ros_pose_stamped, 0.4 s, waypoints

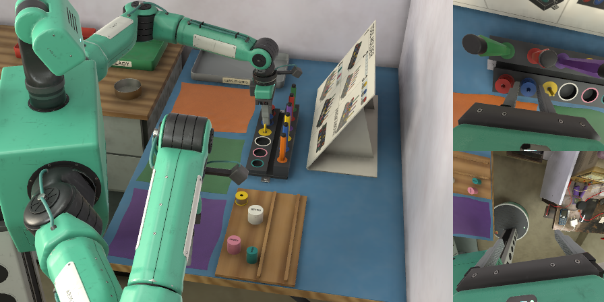R 277 -325 335, -8 0 -100, -1 -100 0, 110. L 612 421 44, 8 -3 -100, -35 -94 0, 38. Base. Camera 209 -1170 1158, 14 78 -60, 99 -17 0
right_pose: {position: {x: 0.2767, y: -0.3248, z: 0.3345}, orientation: {x: 0.999, y: -0.004, z: -0.038, w: 0.000}}
right_gripper: {position: 0.1100}
left_pose: {position: {x: 0.6116, y: 0.4210, z: 0.0443}, orientation: {x: 0.983, y: -0.179, z: 0.044, w: 0.009}}
left_gripper: {position: 0.0380}
base: {forward: 0.0000, left: 0.0000, turn_left: 0.000}

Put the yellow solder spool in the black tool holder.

right_pose: {position: {x: 0.2765, y: -0.3250, z: 0.3345}, orientation: {x: 0.999, y: -0.004, z: -0.038, w: -0.001}}
left_pose: {position: {x: 0.6012, y: 0.4010, z: 0.0829}, orientation: {x: 0.983, y: -0.179, z: 0.044, w: 0.009}}
